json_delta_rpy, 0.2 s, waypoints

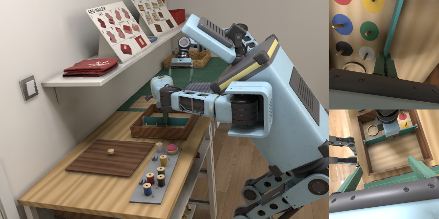R 528 -278 212, -2 56 -83, 100 4 0, 110. L 561 -111 42, 0 -1 -100, 9 -100 1, 4. Base. Camera -145 1347 749, 41 -84 -37, -91 -39 -11

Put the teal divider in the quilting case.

{"right": {"position": {"x": 0.4, "y": 0.2, "z": -0.1}}, "left": {"position": {"x": 0.6, "y": 1.2, "z": -2.0}, "rotation": {"roll": 0.1, "pitch": -0.5, "yaw": 0.0}, "grip": 0.18}}
